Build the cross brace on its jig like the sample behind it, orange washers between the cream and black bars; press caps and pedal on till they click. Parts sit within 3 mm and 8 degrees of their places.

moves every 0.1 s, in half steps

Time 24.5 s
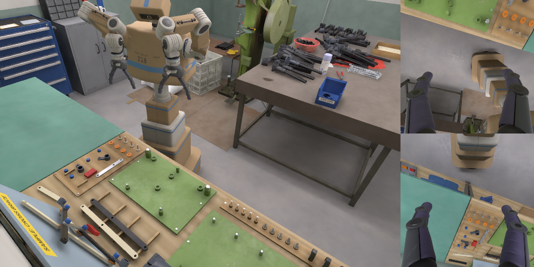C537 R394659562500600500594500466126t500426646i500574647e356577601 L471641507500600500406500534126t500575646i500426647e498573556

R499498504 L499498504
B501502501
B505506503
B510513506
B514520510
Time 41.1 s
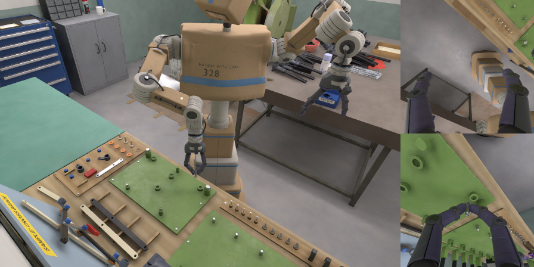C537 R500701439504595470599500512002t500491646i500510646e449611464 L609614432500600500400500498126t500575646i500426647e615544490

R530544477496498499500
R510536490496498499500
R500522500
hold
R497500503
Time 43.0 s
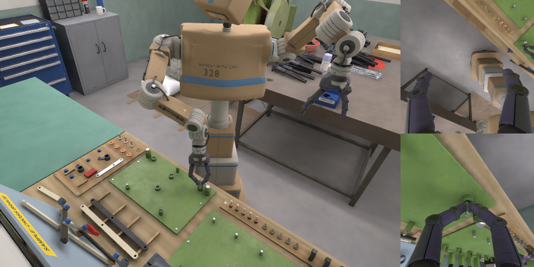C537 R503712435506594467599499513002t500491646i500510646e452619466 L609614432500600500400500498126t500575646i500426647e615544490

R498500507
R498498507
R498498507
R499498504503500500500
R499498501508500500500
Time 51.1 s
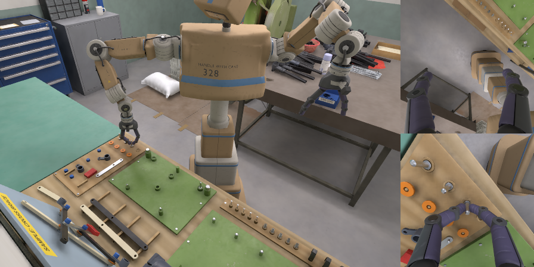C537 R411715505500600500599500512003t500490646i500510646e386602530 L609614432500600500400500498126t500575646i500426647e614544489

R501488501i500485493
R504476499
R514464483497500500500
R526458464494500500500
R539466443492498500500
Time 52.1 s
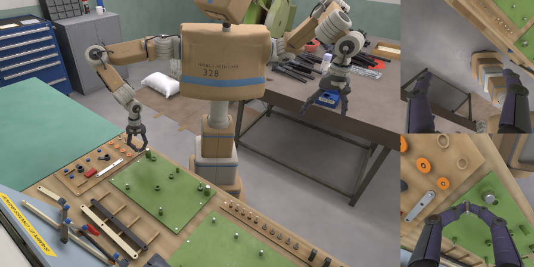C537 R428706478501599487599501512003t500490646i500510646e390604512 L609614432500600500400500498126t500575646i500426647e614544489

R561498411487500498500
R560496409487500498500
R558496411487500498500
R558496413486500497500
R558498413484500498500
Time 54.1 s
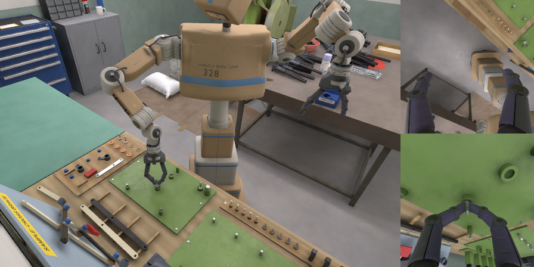C537 R456712435506594468599498513003t500490645i500510646e412614482 L609614432500600500400500498126t500575646i500426647e615544489

R501498507
R500496508
hold
R501498504503498500500
R501500501508500500500
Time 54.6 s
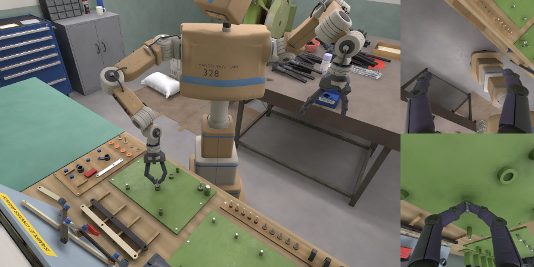C537 R456712436507595469599498513003t500490645i500510646e412614482 L609614432500600500400500498126t500575646i500426647e615544489

R501500496516500502500
R502498493521500502500
R503498492525500503500
R502498493527500505500
R502498493527500505500
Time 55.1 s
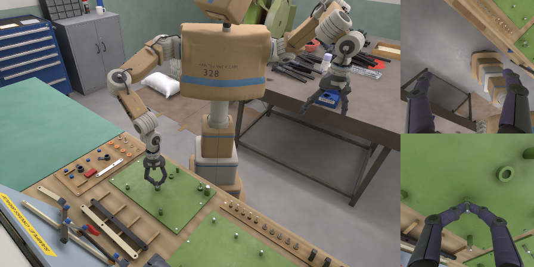C537 R456713434504599490599497513003t500490645i500510646e420613475 L609614432500600500400500498126t500575646i500426647e615544489

R502496493527500505500
R501496496517500503500
hold
hold
hold
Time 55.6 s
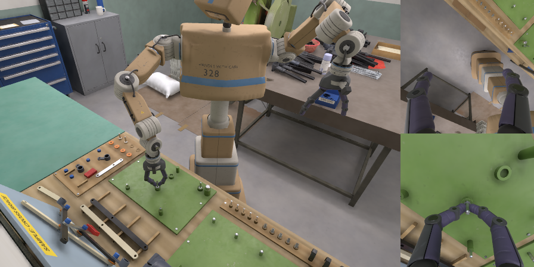C537 R456713433503600500599497512003t500490645i500510646e428613471 L609614432500600500400500498126t500575646i500426647e615544490

hold
hold
hold
hold
Rt500505498i500492497
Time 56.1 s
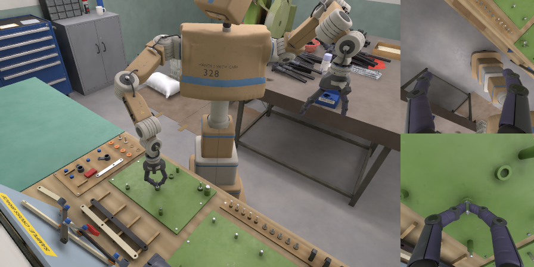C537 R456713433502600500599498512003t500490645i500510646e428613471 L609614432500600500400500498126t500575646i500426647e615544490

Rt500501500i500499500
Rt500498500i500502500
Rt500496500i500504500
Rt500492499i500508499
Rt500493500
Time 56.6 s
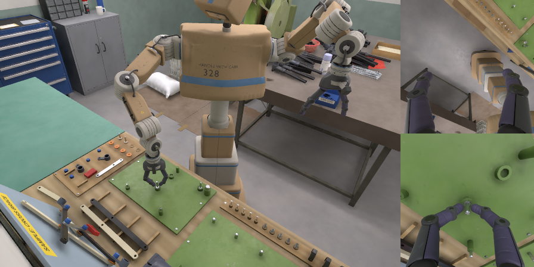C537 R456713433502600500599498512016t500484645i500516646e428613471 L609614432500600500400500498126t500575646i500426647e615544490

Ri500505500
hold
R500492503
R500482503
R493476515
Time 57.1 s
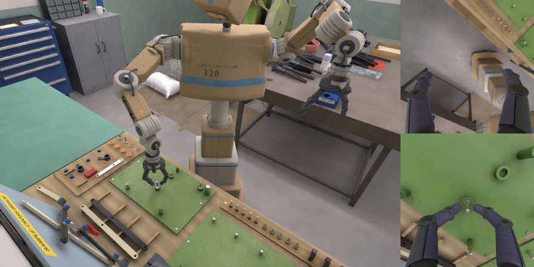C537 R456711433502600499599498512021t500481646i500519646e428612471 L609614432500600500400500498126t500575646i500426647e615544490

R478474535
R462480559e443480530
R450488578
R445494587
R440498591
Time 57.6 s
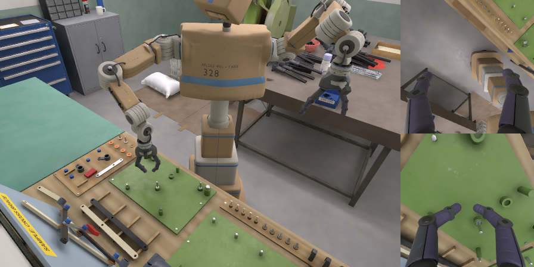C537 R443708451502600499599498512021t500481646i500519646e411608481 L609614432500600500400500498126t500575646i500426647e615544490

R440498591501500501500
R443498591
R442498592
R443498591
R442498589501500501500
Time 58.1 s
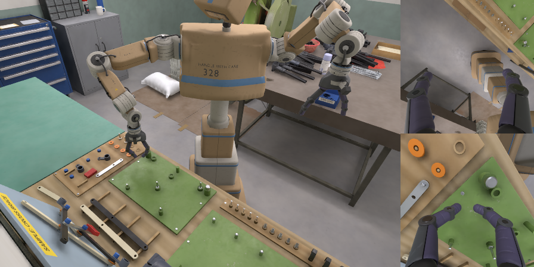C537 R427708475502600499599498512021t500481646i500519646e395606502 L609614432500600500400500498126t500575646i500426647e615544489

R443498591
R443496591
R443496591
R440498591
R442498589500500503500
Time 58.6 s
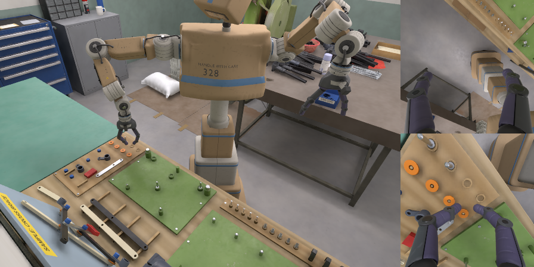C537 R411708499501600500599499512021t500481646i500519646e386601529 L608614432500600500400500498126t500575646i500426647e615544489

R449498582e500478589
R455496571
R469500552
R481502532
R491502517
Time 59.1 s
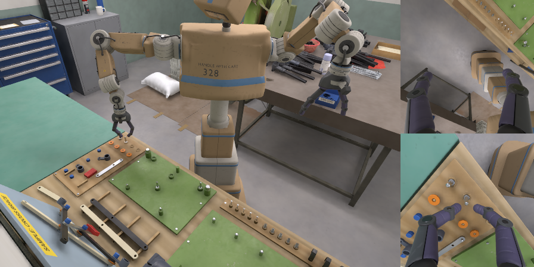C537 R402709513500600500599500512021t500481646i500519646e387596546 L609614432500600500400500498126t500575646i500426647e614544489

R497500508
hold
hold
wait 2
R503498500
R504498499
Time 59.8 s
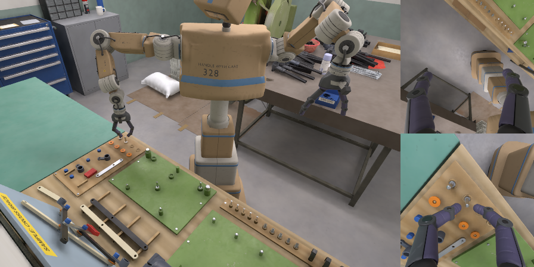C537 R401709513500600500599500512021t500481646i500519646e387596546 L609614432500600500400500498126t500575646i500426647e614544489

hold
hold
hold
R503506503
R503516503
R500522503
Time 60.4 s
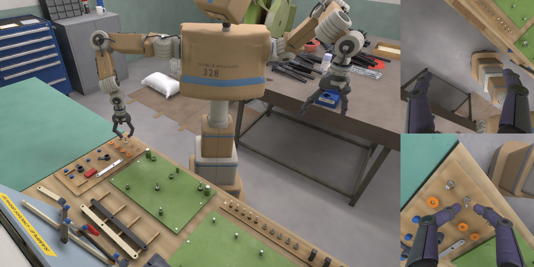C537 R402711513500600500599500512021t500481646i500519646e387597544 L609614432500600500400500498126t500575646i500426647e614544489

R501522501
R501516504
R503508503
hold
R501500501
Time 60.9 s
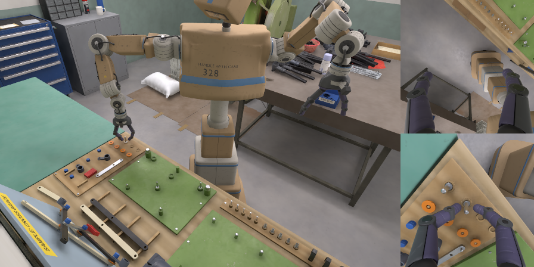C537 R402715513500600500599500512021t500481646i500519646e386598541 L609614432500600500400500498126t500575646i500426647e614544489

hold
hold
R501496501t500504500i500495500
hold
Rt500504500i500495500
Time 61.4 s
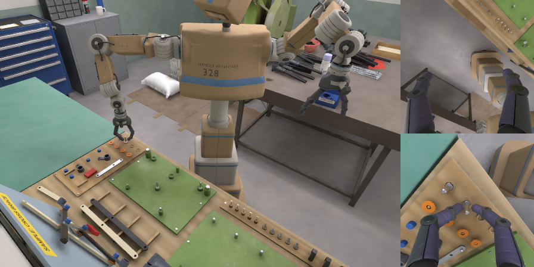C537 R402715513500600500599500512014t500484646i500515647e386599540 L609614432500600500400500498126t500575646i500426647e614544489

Rt500504500i500495500
Rt500504500i500495500
Rt500504500i500495500
Rt500504500i500495500
Rt500501500i500497499
Rt500505498i500491496
